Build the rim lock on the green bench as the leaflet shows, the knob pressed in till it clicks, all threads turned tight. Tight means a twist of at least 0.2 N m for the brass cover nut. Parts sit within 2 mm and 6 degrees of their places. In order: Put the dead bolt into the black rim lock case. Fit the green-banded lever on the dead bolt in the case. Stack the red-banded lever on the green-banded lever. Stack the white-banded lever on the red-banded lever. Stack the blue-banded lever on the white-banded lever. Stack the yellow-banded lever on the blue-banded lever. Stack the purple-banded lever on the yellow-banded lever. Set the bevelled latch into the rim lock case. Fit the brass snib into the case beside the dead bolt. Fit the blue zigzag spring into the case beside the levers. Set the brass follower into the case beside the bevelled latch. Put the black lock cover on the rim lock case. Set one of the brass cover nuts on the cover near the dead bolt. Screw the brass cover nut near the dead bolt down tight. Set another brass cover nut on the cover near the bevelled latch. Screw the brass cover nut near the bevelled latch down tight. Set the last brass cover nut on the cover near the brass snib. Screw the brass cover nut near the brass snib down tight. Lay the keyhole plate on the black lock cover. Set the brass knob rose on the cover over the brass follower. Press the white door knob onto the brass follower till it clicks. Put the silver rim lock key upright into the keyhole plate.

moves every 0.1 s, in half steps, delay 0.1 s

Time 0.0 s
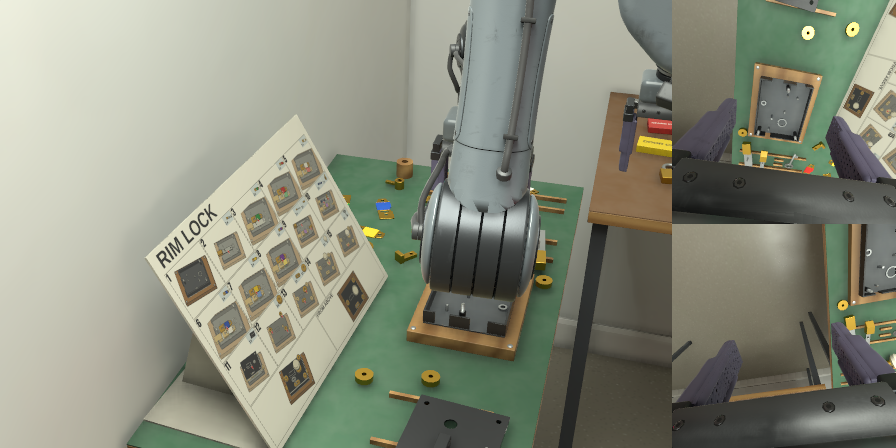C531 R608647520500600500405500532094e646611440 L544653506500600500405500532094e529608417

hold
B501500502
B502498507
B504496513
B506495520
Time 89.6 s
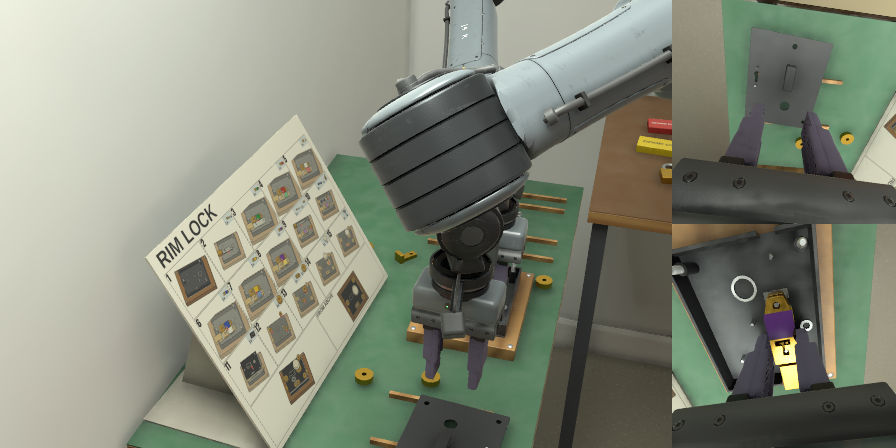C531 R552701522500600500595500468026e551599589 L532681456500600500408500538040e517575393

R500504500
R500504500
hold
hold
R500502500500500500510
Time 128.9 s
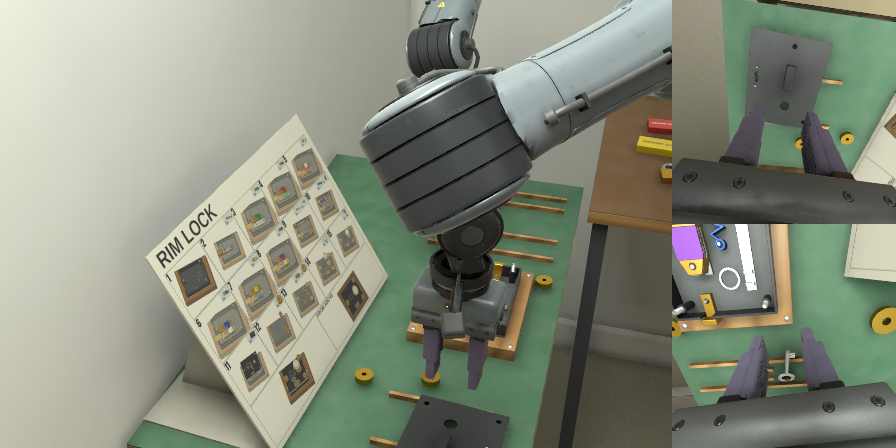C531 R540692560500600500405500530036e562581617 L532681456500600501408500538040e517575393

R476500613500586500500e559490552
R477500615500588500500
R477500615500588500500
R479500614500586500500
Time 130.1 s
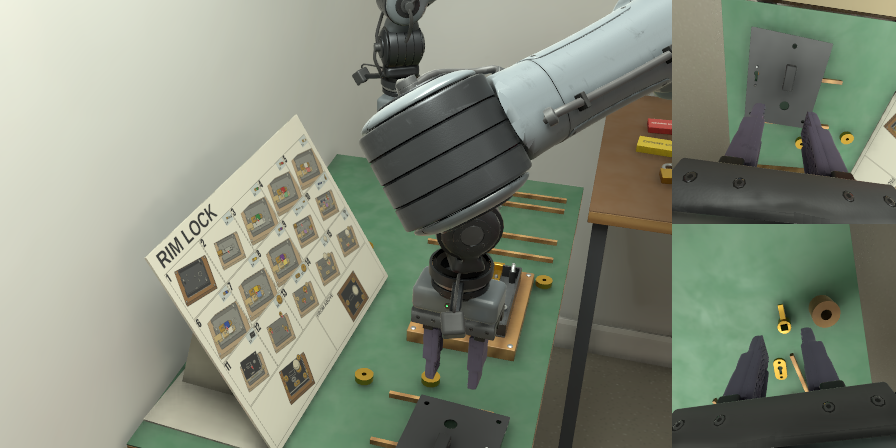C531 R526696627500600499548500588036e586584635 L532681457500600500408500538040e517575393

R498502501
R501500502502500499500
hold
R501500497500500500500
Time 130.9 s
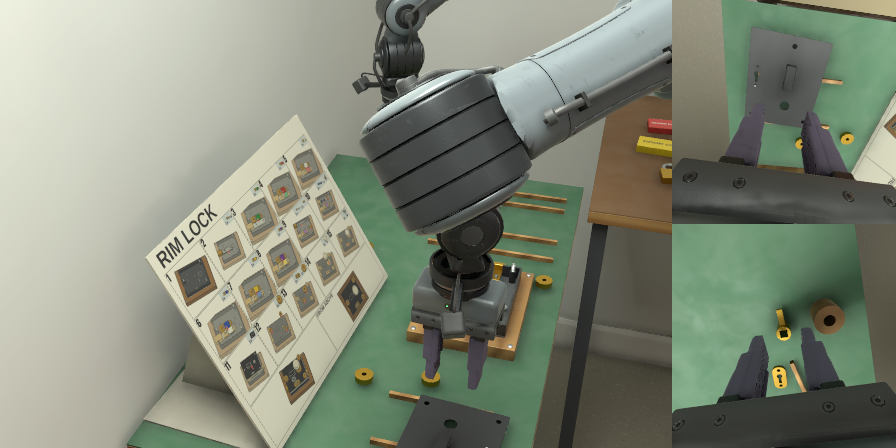C531 R527701627500600500548500588032e584586633 L532681456500600500408500538040e517575393

R500532500
R500526500
R500518500
R500508500
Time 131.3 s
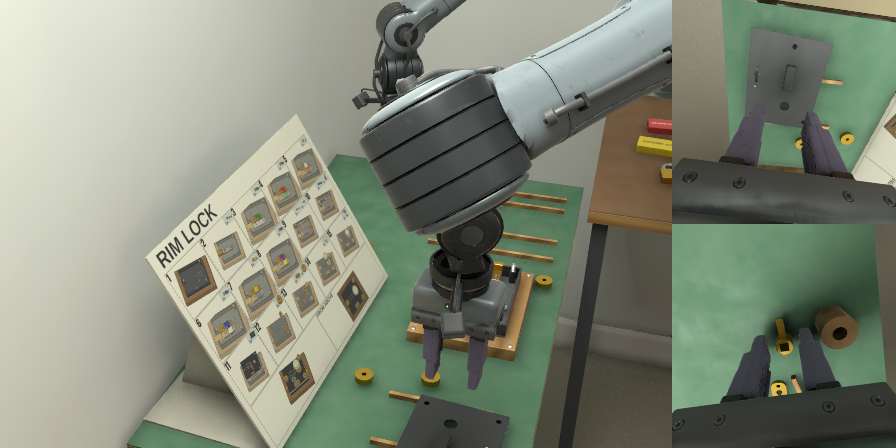C531 R527708626500600500548500588032e582590631 L532681456500600500408500538040e517575393

hold
hold
R500500500500500500468
hold
hold
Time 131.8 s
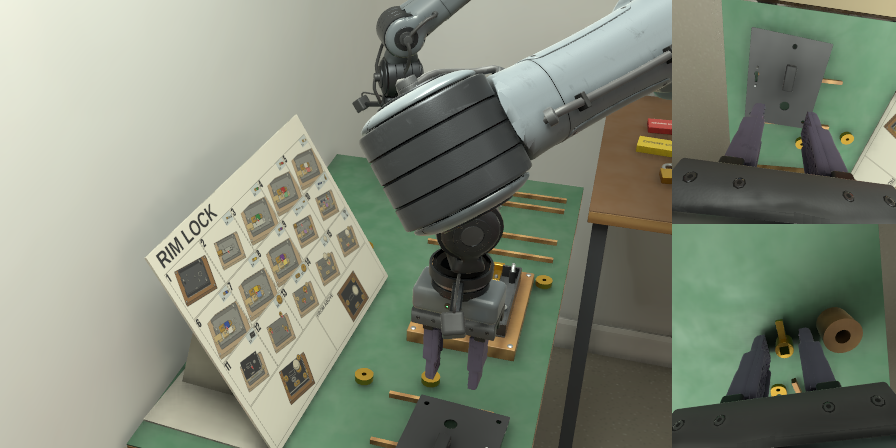C531 R527709626500600500548500588032e582591630 L532681456500600500408500538040e517575393

hold
hold
hold
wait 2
R500474500
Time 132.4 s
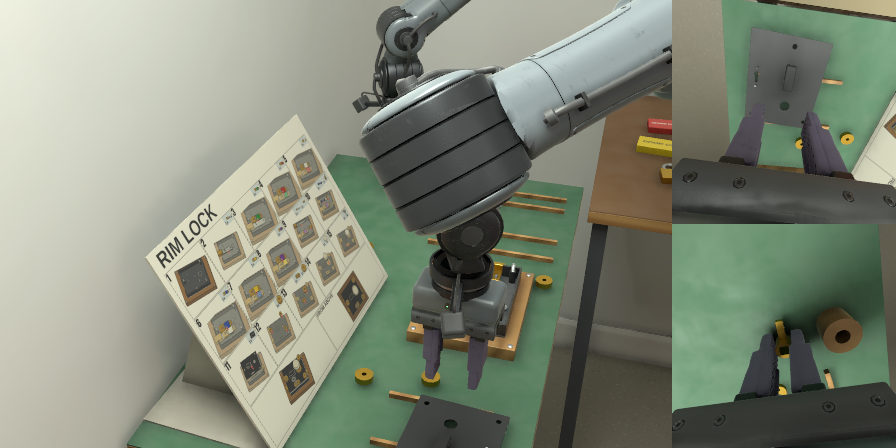C531 R527709626500600500548500588017e582591630 L532681456500600500408500538040e517575393

R500448500
R501426496
R506420479500498500500
R515440442500496500500
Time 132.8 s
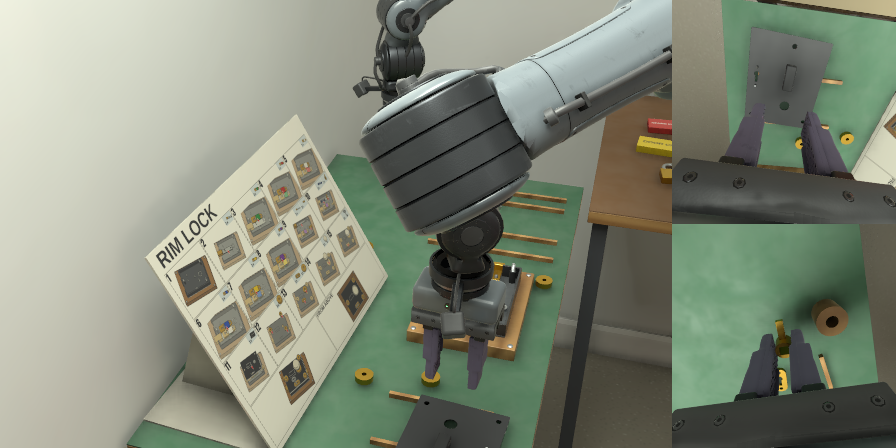C531 R527699626500600500548500588017e585585634 L532681456500600500408500538040e517575393

R524468408499494498500
R529488389499494498500e491496497
R527498386498494501500
R528502387500494500500
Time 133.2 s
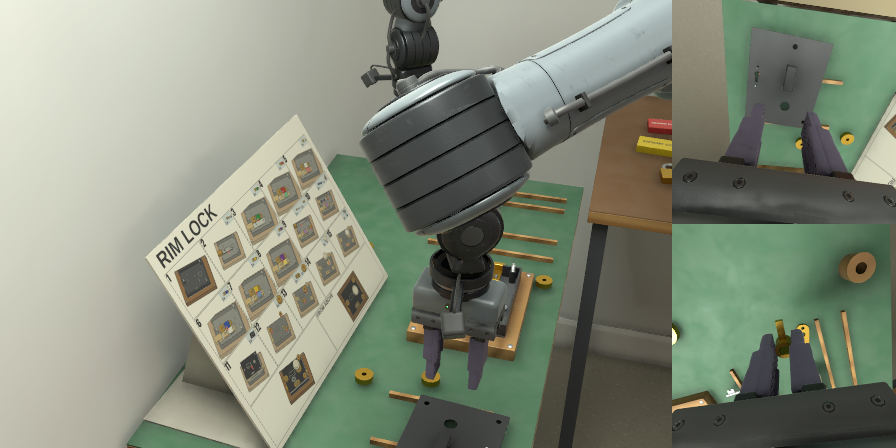C531 R531690608500600501545499590017e587581636 L532681456500600500408500538040e517575393

R530502387499494498500
R529500385499494498500
R528500387500494500500
R528500387500494500500e448520458
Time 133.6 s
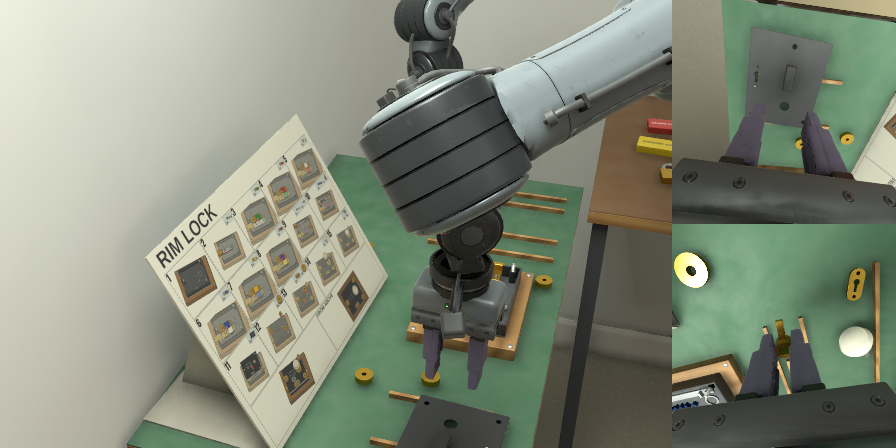C531 R538690583500600501540499592017e580585631 L532681456500600500408500538040e517575393

R528500387500494500500e443522449
R527500386499494498500e442528439
R530502387499494498500e444530432
R527502396500494500500e440514427
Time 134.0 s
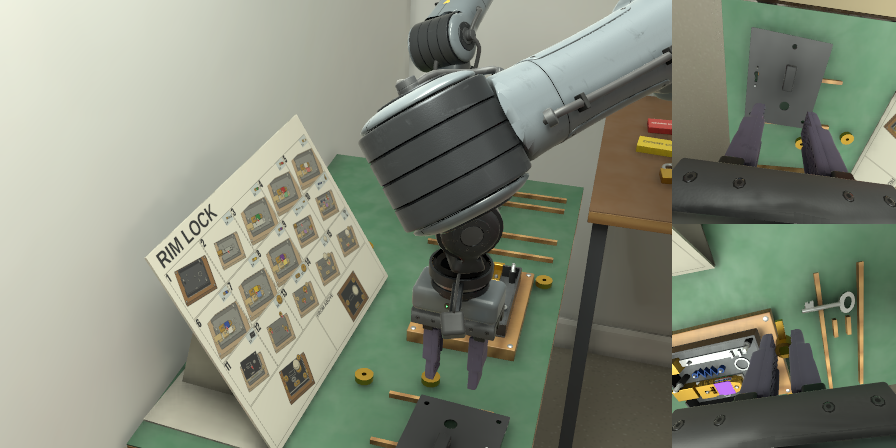C531 R544690557500600501536499593017e568591620 L532681456500600500408500538040e517575393

R523508410500494500500e443504428
R513526445e468514449
R505542477e494524475
R503544497
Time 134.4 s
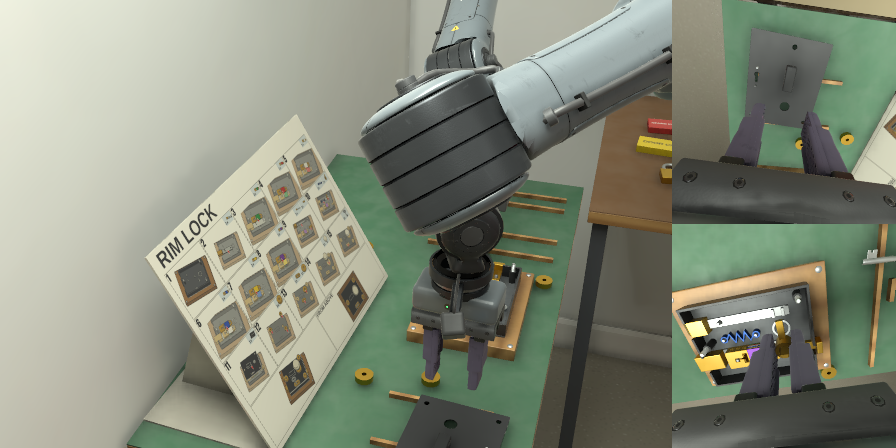C531 R549693538500600501532499595017e557594605 L532681456500600500408500538040e517575393

R500536500
R500520500
hold
hold
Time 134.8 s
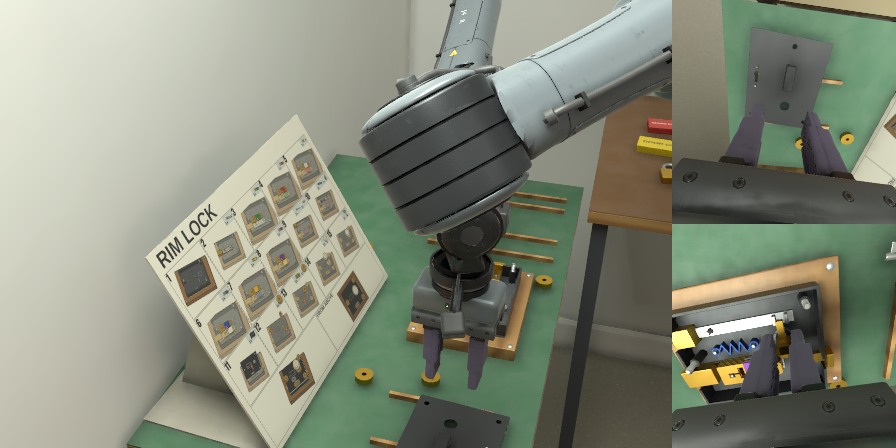C531 R549701538500600501533499595017e558599603 L532681456500600500408500538040e517575393

hold
hold
R498504501
R498506501500504500500
R500506500
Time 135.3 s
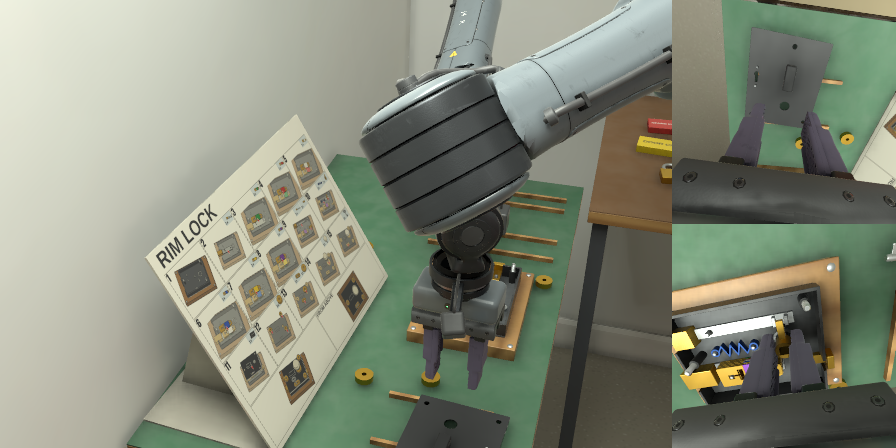C531 R549701538500600501533499594017e558599603 L532681456500600500408500538040e517575393

R500506500
hold
R500504500
R500506500
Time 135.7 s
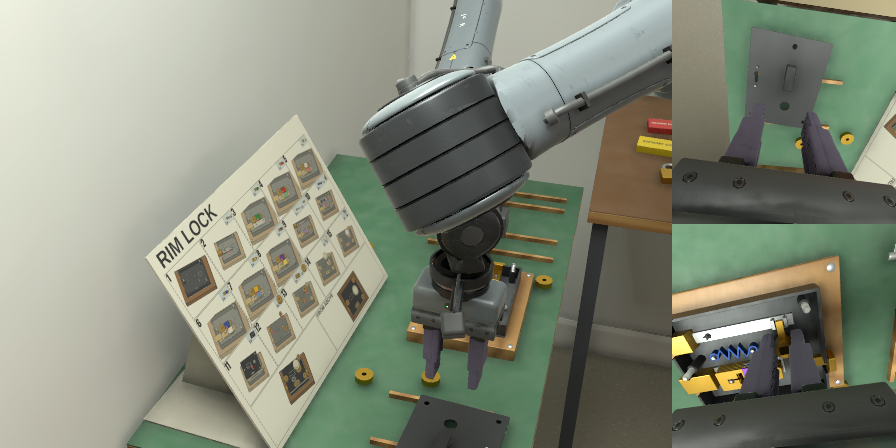C531 R549702538500600501534499594017e558600603 L532681456500600500408500538040e517575393

R502508499
R500500500
hold
hold
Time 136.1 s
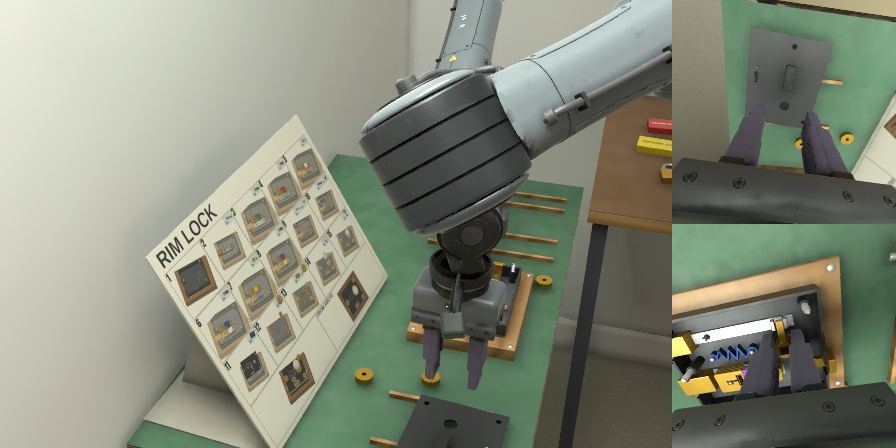C531 R549703538500600501534499594017e558600603 L532681456500600500408500538040e517575393

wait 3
R501502497
R503504497
R504504499
hold
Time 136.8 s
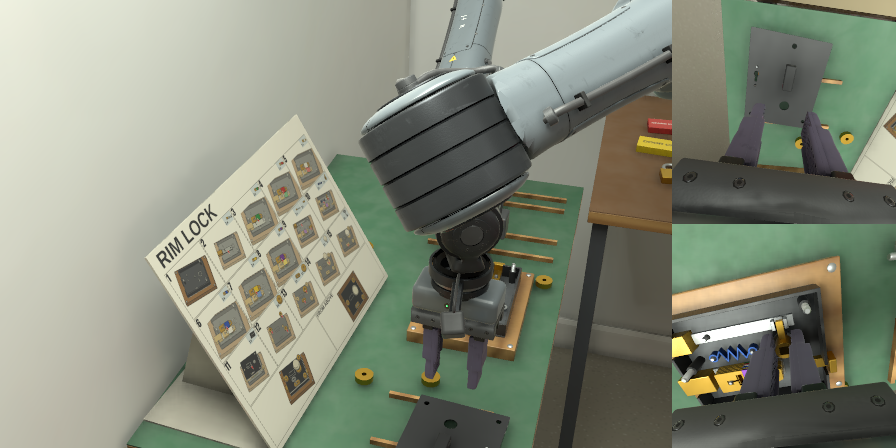C531 R549703538500600501534499594017e558600603 L532681457500600500408500538040e517575393

R501502502
R499500503
hold
R497500499
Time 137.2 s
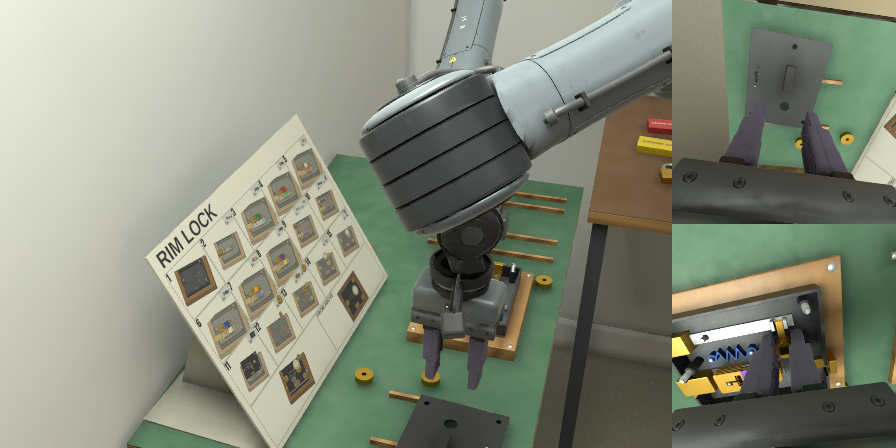C531 R549703538500600501534499594017e559600603 L532681456500600500408500538040e517575393

hold
R499498498
hold
R502500499
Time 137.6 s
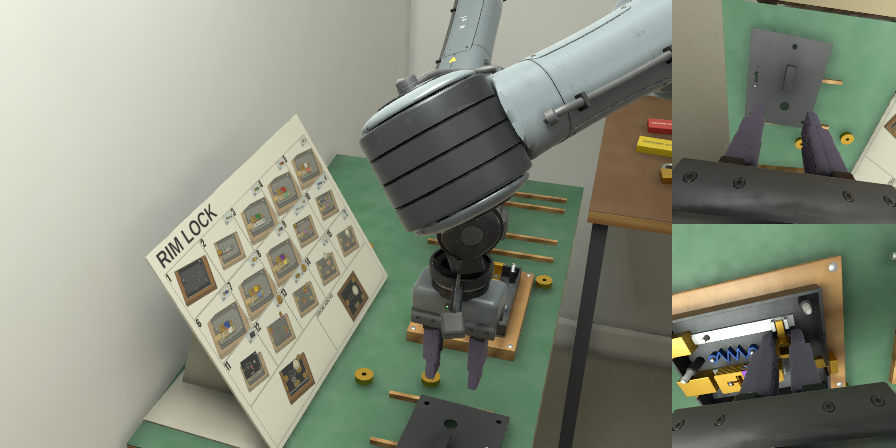C531 R549703538500600501534499594017e559600603 L532681456500600500408500538040e517575393

hold
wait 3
R500502500
hold
R500502500
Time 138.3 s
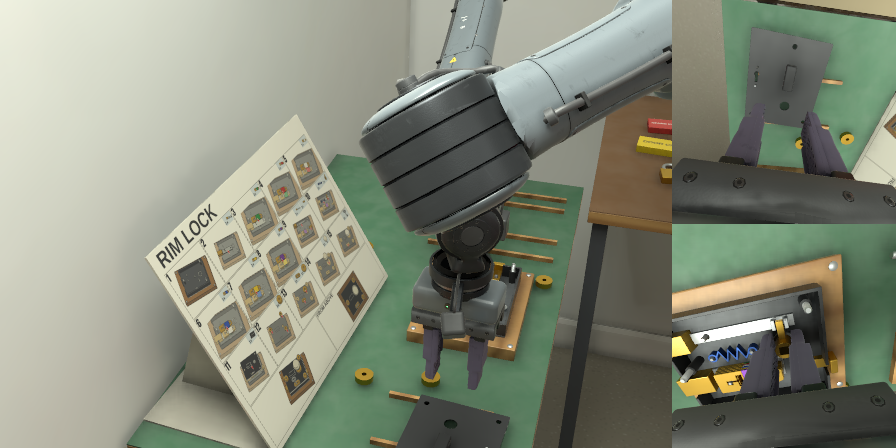C531 R549703538500600501534499594017e559600603 L532681456500600500408500538040e517575393

hold
hold
R498502501500500500510
R500502500500500500505
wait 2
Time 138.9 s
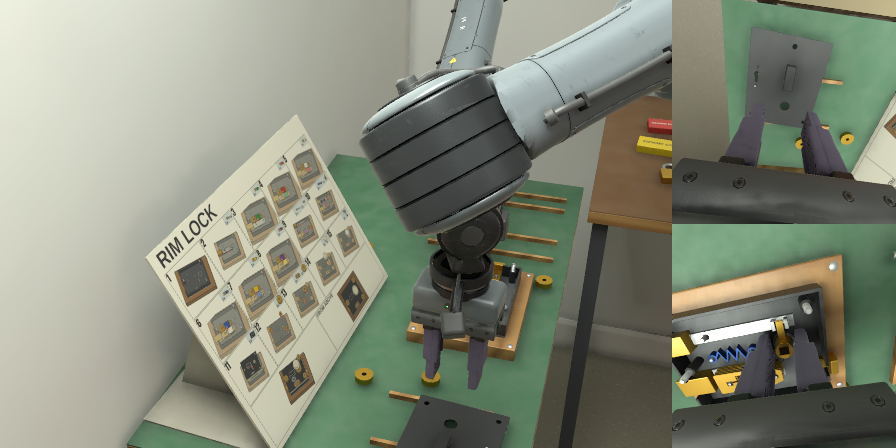C531 R549704538501600501534499594027e559600603 L532681456500600500408500538040e517575393

R498486501 L497510499500500500494
R498462501 L494528494
R501438502 L489546493
R504420505e486450515 L489564491
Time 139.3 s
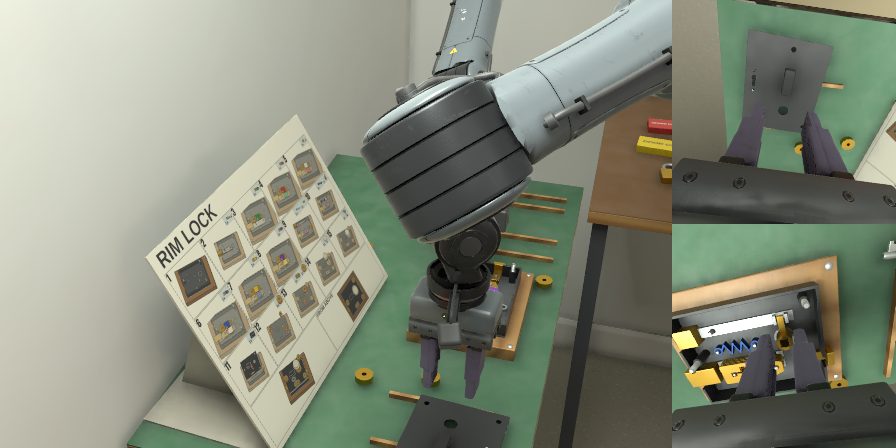C531 R549698538500600500534499594022e558599603 L531685456500600500407500538034e518576393

R517418520500494500518e489434525 L491562492
R540434544500488500500e501422542 L497544497
R560460567500484500500e526438561 L501524502
R571484582500482500500 L501510502e504510499
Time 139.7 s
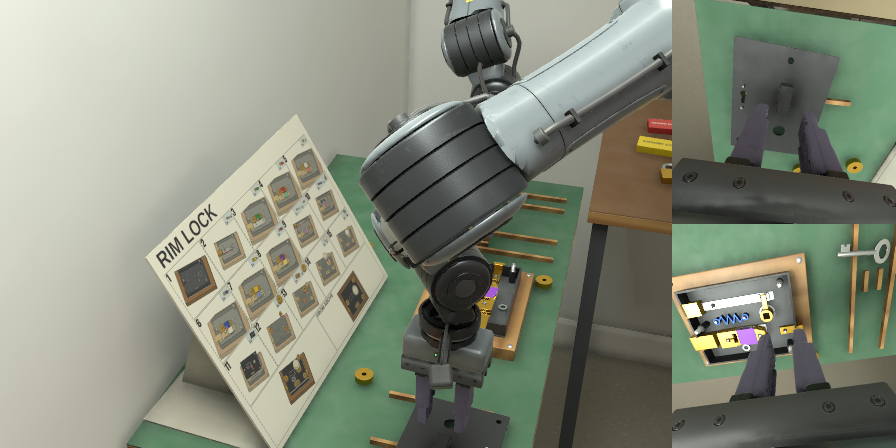C531 R555682545500600500528500596022e557585610 L529697454500600500408500538034e518582395

R579496586499480498500e588498587
R579500585499478498500
R577502586500478500500
R575502587500480500500
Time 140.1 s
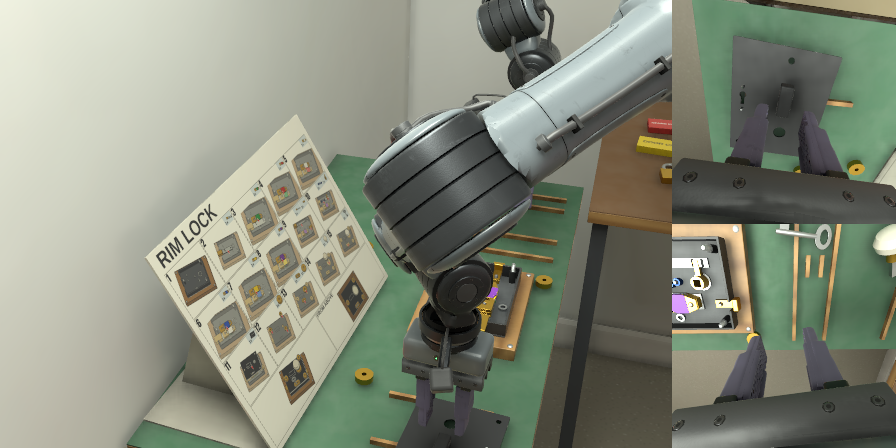C531 R572681564500600500513500599040e575581629 L529697454500600500408500538034e518583394

R576500584500480500500e656486564
R575500579500480500500e677492551
R562502566500482500500e654488527
R541500547500488500500
